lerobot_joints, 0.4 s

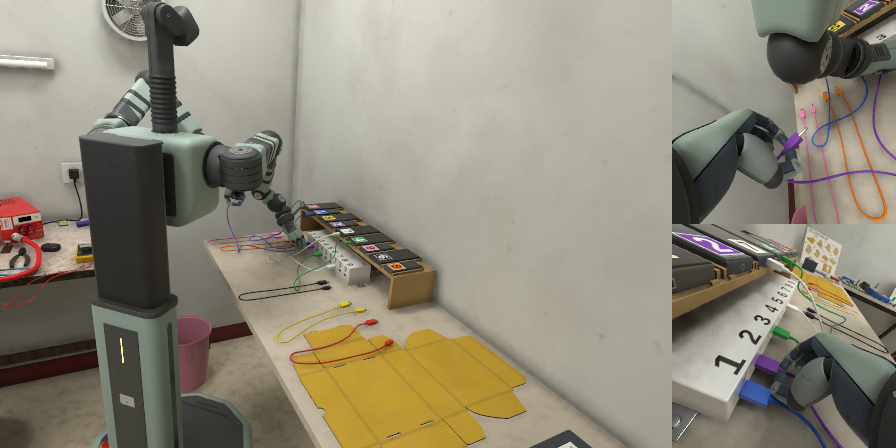R joints 99 -11 16 76 65 -37 136, 456 -257 18, 26 -38 -89, -81 -58 1, 0, tips 13 31 89, 16 45 91, 5 37 55, -8 35 49. L joints 130 11 36 123 17 22 -9, 449 19 142, -7 -19 -98, -94 35 0, 3, tips 16 -27 91, 16 -48 92, 6 -38 53, -8 -36 47. Torso joints 751. Base. Camera -927 -758 647, 91 26 -33, 30 -95 8
{"right_j1.pos": 98.8, "right_j2.pos": -11.0, "right_j3.pos": 16.2, "right_j4.pos": 76.4, "right_j5.pos": 64.8, "right_j6.pos": -36.7, "right_j7.pos": 135.5, "right_grip.pos": 0, "right_thumb_x.pos": 13.3, "right_thumb_y.pos": 31.2, "right_thumb_z.pos": 89.2, "right_index_x.pos": 15.8, "right_index_y.pos": 45.4, "right_index_z.pos": 90.6, "right_middle_x.pos": 5.3, "right_middle_y.pos": 37.0, "right_middle_z.pos": 55.2, "right_ring_x.pos": -8.1, "right_ring_y.pos": 34.7, "right_ring_z.pos": 49.2, "left_j1.pos": 129.6, "left_j2.pos": 10.7, "left_j3.pos": 35.7, "left_j4.pos": 122.7, "left_j5.pos": 17.0, "left_j6.pos": 21.7, "left_j7.pos": -8.7, "left_grip.pos": 3, "left_thumb_x.pos": 16.0, "left_thumb_y.pos": -27.3, "left_thumb_z.pos": 90.6, "left_index_x.pos": 16.0, "left_index_y.pos": -47.6, "left_index_z.pos": 91.5, "left_middle_x.pos": 5.6, "left_middle_y.pos": -37.6, "left_middle_z.pos": 52.8, "left_ring_x.pos": -8.3, "left_ring_y.pos": -36.4, "left_ring_z.pos": 46.7, "t1.pos": 751.5, "forward.pos": 0.0, "left.pos": 0.0, "turn_left.pos": 0.0}

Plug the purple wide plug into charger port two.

{"right_j1.pos": 100.7, "right_j2.pos": -11.4, "right_j3.pos": 17.4, "right_j4.pos": 82.4, "right_j5.pos": 63.9, "right_j6.pos": -30.8, "right_j7.pos": 135.9, "right_grip.pos": 0, "right_thumb_x.pos": 14.4, "right_thumb_y.pos": 31.1, "right_thumb_z.pos": 89.9, "right_index_x.pos": 15.9, "right_index_y.pos": 43.7, "right_index_z.pos": 90.8, "right_middle_x.pos": 5.3, "right_middle_y.pos": 36.8, "right_middle_z.pos": 59.4, "right_ring_x.pos": -8.1, "right_ring_y.pos": 34.3, "right_ring_z.pos": 52.7, "left_j1.pos": 129.7, "left_j2.pos": 10.8, "left_j3.pos": 35.7, "left_j4.pos": 122.9, "left_j5.pos": 17.0, "left_j6.pos": 21.9, "left_j7.pos": -8.7, "left_grip.pos": 0, "left_thumb_x.pos": 16.6, "left_thumb_y.pos": -34.2, "left_thumb_z.pos": 87.7, "left_index_x.pos": 17.3, "left_index_y.pos": -40.8, "left_index_z.pos": 87.6, "left_middle_x.pos": 5.6, "left_middle_y.pos": -37.7, "left_middle_z.pos": 52.7, "left_ring_x.pos": -8.2, "left_ring_y.pos": -36.4, "left_ring_z.pos": 46.6, "t1.pos": 751.5, "forward.pos": 0.3, "left.pos": -0.2, "turn_left.pos": 0.0}
